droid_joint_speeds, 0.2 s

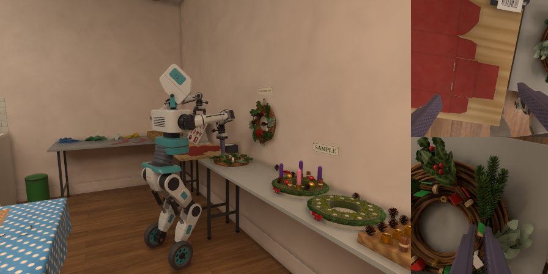R joints 98 21 -110 85 -83 80 76, 493 -115 80, -2 -11 -99, 24 96 -11, 14. L joints 118 36 -95 84 -69 103 -130, 483 194 317, 0 0 -100, 0 -100 0, 128. Torso joints 293. Base. Camera -1055 -1729 535, 63 76 -14, 77 -64 -2

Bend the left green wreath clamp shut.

[-0.09, 0.41, 0.05, 0.31, -0.09, -0.36, -0.07, 0.89, 0.00, 0.00, 0.00, 0.00, 0.00, 0.00, 0.00, 0.00, 0.000, 0.000, 0.000, 0.00]
